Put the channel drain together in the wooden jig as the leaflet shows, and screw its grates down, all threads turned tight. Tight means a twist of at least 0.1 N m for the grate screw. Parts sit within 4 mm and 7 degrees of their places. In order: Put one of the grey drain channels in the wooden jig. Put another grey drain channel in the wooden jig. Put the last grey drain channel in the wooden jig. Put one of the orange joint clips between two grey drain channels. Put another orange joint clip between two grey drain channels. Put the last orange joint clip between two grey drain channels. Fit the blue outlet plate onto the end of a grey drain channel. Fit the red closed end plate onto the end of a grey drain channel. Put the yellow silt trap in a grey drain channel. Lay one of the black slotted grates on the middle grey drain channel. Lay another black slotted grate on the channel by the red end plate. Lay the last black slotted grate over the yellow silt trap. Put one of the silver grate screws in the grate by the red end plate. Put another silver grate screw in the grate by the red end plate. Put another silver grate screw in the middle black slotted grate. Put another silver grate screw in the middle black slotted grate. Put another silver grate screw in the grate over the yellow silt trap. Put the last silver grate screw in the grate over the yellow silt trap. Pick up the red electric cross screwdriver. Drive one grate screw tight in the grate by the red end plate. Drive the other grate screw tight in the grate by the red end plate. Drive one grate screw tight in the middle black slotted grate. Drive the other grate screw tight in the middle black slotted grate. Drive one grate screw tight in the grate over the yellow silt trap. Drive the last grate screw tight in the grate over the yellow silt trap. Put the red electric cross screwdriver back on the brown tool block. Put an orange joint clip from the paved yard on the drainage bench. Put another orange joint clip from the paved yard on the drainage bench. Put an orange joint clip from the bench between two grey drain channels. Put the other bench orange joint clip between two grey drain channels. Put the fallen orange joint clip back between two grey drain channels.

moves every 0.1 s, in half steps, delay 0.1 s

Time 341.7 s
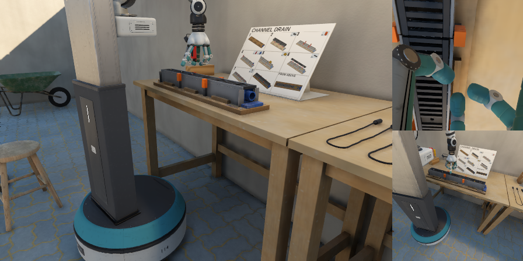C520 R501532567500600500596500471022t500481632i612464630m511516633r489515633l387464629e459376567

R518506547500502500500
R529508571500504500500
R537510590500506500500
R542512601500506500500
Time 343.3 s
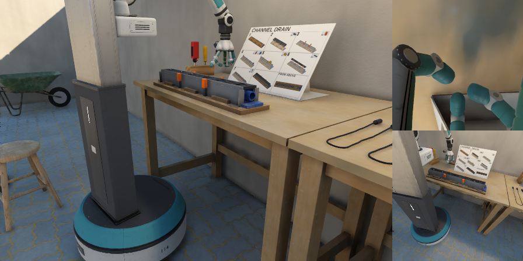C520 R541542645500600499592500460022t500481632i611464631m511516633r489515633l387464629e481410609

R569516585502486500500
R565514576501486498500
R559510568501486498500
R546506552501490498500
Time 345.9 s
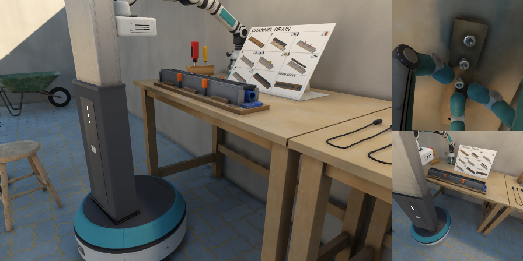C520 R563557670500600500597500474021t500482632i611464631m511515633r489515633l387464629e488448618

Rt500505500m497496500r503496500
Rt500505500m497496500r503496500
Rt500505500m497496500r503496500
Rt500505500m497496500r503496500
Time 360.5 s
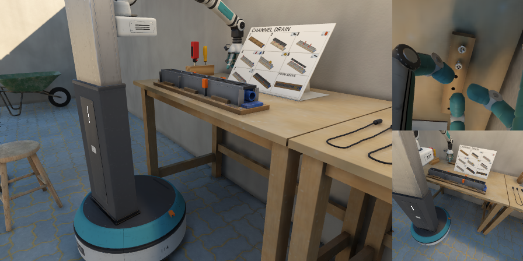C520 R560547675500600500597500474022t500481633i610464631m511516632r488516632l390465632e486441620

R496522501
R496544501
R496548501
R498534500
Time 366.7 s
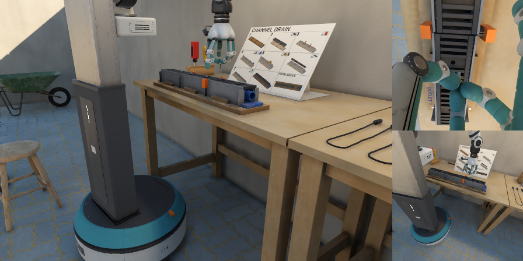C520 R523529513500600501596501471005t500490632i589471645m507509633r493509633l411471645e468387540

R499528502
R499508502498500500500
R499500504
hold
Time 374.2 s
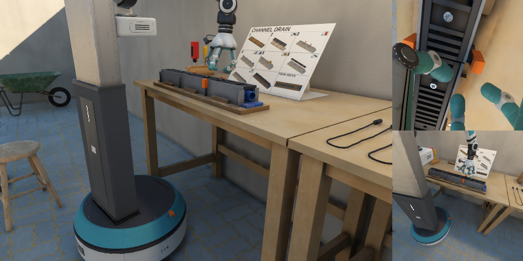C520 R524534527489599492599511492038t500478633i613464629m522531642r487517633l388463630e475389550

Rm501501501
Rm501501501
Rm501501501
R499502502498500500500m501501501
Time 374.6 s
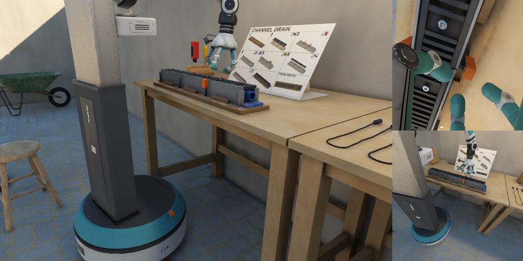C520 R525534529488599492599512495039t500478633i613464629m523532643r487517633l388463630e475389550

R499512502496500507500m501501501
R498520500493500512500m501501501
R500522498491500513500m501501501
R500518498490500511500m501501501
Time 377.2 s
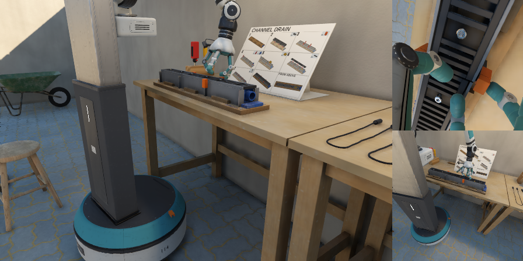C520 R520538525477596485597522494042t500478633i613464629m526536647r487517633l388463630e479393550

hold
R500500500m500499500
R501500504m501499500
R504498507m502500500
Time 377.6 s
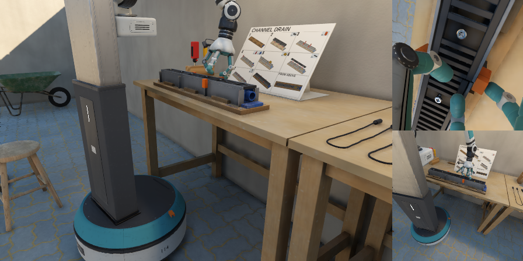C520 R520538525478596485597522494042t500478633i613464629m526535646r487517633l388463630e479393550

R504492507m502501500
R503484505m501501500
R499478502m500501500
R491480498
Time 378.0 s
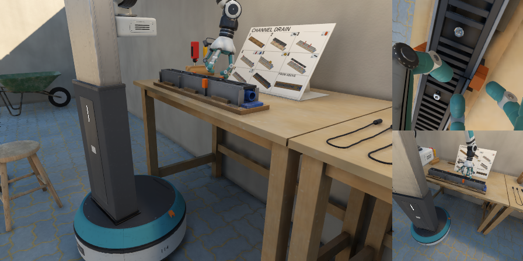C520 R521536526478596485597522494043t500478633i613464629m527536646r487517633l388463630e477392551

R486484493
R483490492
R486498493
R491502496
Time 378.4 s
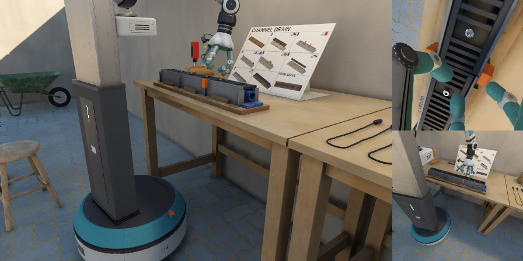C520 R518533524478596485597522494043t500478633i613464629m527536646r487517633l388463630e475389550

R496504499
R499506502
R501506504
R500504502
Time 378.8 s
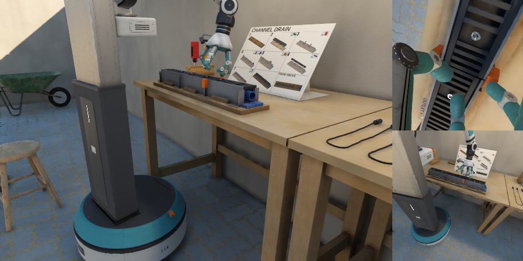C520 R517534524478596485597522494042t500478633i613464629m527536646r487517633l388463630e475390550

R499504502m500501501
R499504502m499502501
hold
Rm500504501
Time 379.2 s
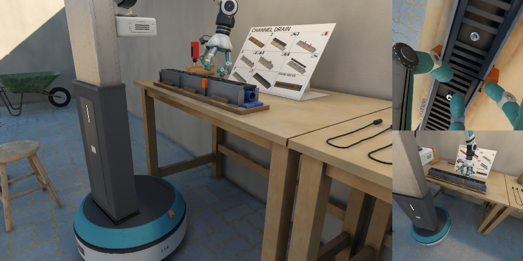C520 R517535524478596485598521494041t500478633i613464629m525535646r487517633l388463630e475390550

Rm501505501
Rm503505501
hold
hold
R500498502m504504501
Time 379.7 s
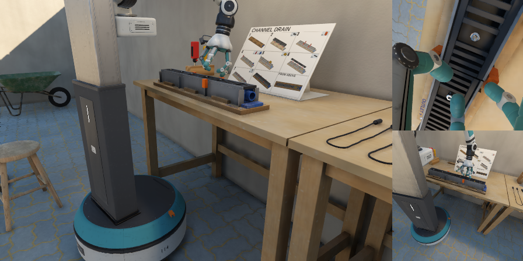C520 R517535524478596485598521494042t500478633i613464629m525535646r487517633l388463630e475390550

R500492502501500498500
R499486502506500492500
R497484503511500485500m500499500
R496482501513500480500m498498500
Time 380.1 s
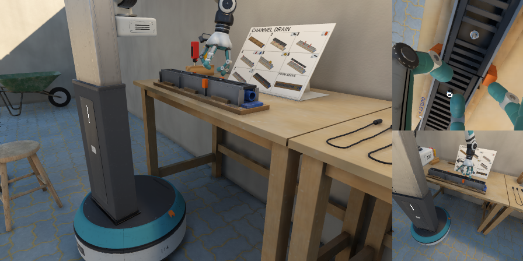C520 R517532524484598490599515495045t500478633i613464629m529539647r487517633l388463630e472387549

R496482501513500478500
R498482500513500478500
R499486502511500485500
R500494502
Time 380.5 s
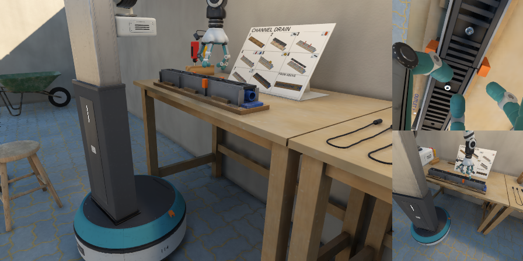C520 R517529524499600499600501496043t500478633i613464629m527537647r487517633l388463630e464382547

R500500502501500498500
hold
hold
R499496504t500502500m498496497r501498500
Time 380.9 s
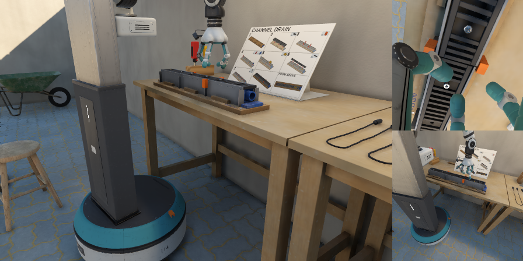C520 R517529524500600500600500496043t500478633i613464629m527537647r487517633l388463630e464382547

R501494504m495494493
R501490504m494492489
R500490502m494492489
R499494502m494492492
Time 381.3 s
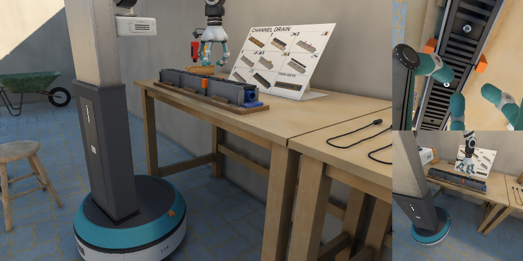C520 R517527524500600500600500496034t500480633i613464629m521529638r488516633l388463630e463381547

Rm494491496
R501498504m494492499
Rm497495500
Rm497496500 B501499500
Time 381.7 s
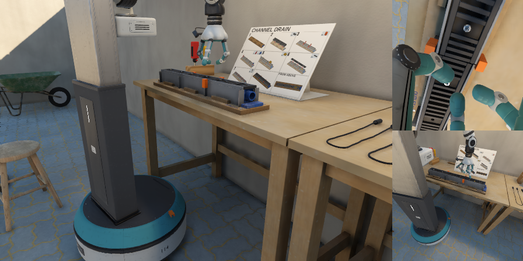C520 R517527524500600500600500496026t500480633i613464629m514519633r488516633l388463630e463381547

Rt500502499i499500501m499499499r501499499 B505492500
Rt500501500i500499500m498497500r500501500 B511480500
B516470500
Rt500499500r500501500 B515471501
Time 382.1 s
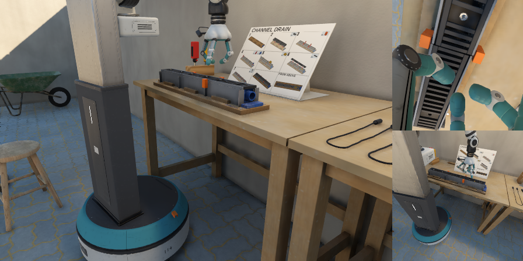C520 R525526521500600500600500496023t500481633i613463629m512516633r489516632l388463630e471381545

B510483501
hold
R487494499
hold
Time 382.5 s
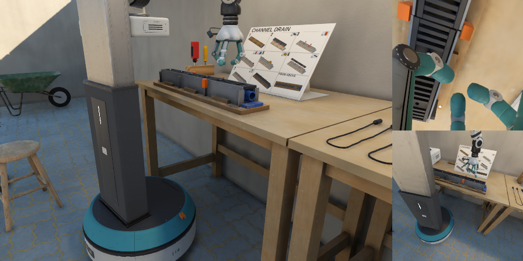C520 R530526521500600500600500496023t500480633i613463629m511516633r489516632l388463630e476380543

hold
hold
hold
hold
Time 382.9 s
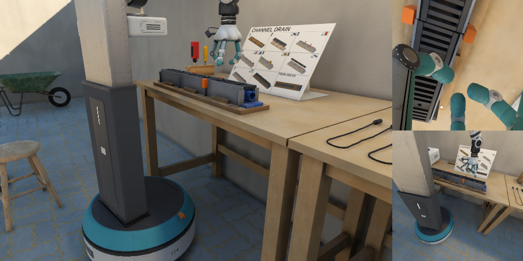C520 R530527520500600500600500496023t500480633i613463629m511515633r489516632l388463630e476381543

hold
R496500524
R494500551
R494500580500502500500
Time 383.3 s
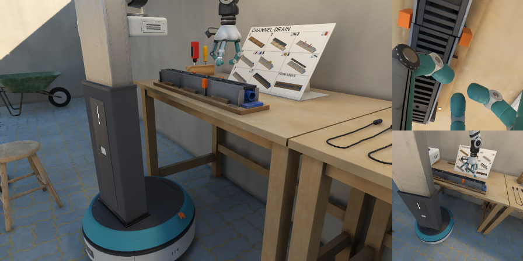C520 R530527525500600500600500496023t500480633i613463629m511515633r489516632l388463630e476380546

R491502603
R492504615500502500500
R493504619
R492504622
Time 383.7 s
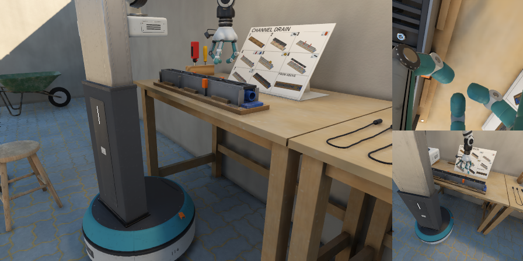C520 R529528550500600499600500494023t500480633i613463629m511515633r489516632l388463630e476379557

R494504621502498500500
R493504619502496500500
R491506620502494500500
R491506620502490500500
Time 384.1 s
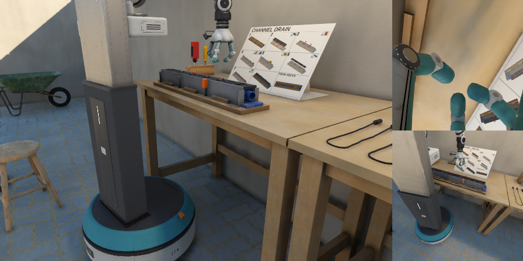C520 R528529577500600499600500497023t500480633i613463629m511515633r489516632l388463630e476379570

R493506619502488500500
R498506620502488501500
R500508620502486501500
R504510621502484500500
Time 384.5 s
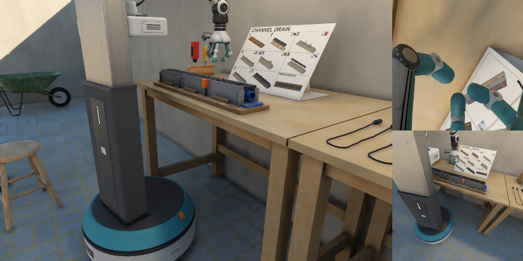C520 R528531604500600499600500507023t500480633i613463629m511515633r489516632l388463630e477382583

R508512620502484500500
R516512618502484500500
R521514614502482500500
R531516612502480501500
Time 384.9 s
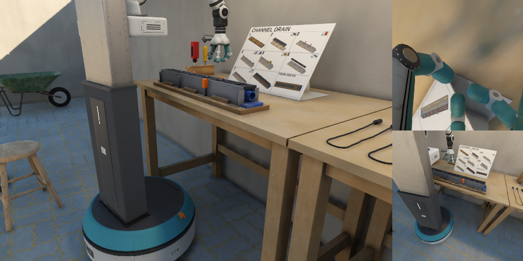C520 R531534630500600499598500519023t500480633i613463629m511515633r489516632l388463630e480390597

R536518610502480501500
R544522608502482500500
R550524605502482500500
R553524602502480500500
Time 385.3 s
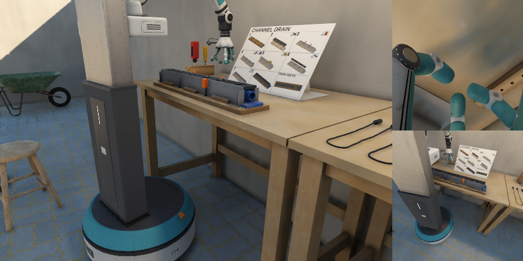C520 R541539655500600499594501533023t500480633i613463629m511515633r489516632l388463630e486404610

R554524600504480499500
R552526592503482497500
R548524583501486498500
R536518561502490500500
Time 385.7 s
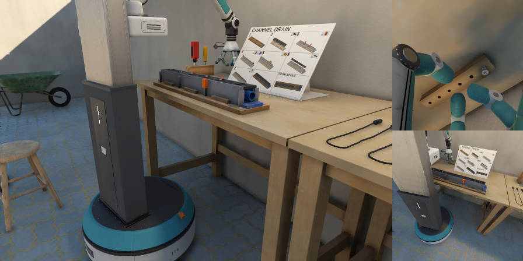C520 R553545676500600499589500546023t500480633i613463629m511515633r489516632l388463630e491424619

R524512539502492500500
R513504517
hold
hold
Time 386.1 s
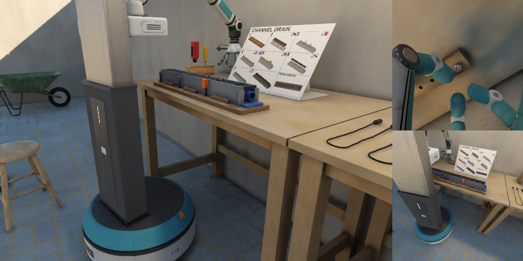C520 R556547681500600500587500549023t500480633i613463629m511515633r489516632l388463630e492432621

hold
hold
hold
R499496496
R500496494
